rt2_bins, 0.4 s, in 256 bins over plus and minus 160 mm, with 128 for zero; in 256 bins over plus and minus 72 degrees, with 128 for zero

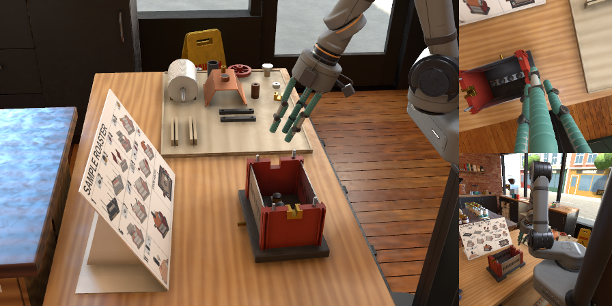R 476 -24 196, 39 1 -92, 42 -89 17, 34. Base. Camera 742 1113 877, -10 -83 -54, -99 11 2

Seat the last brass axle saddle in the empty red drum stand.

0 115 53 114 130 136 123 182 128 128 128
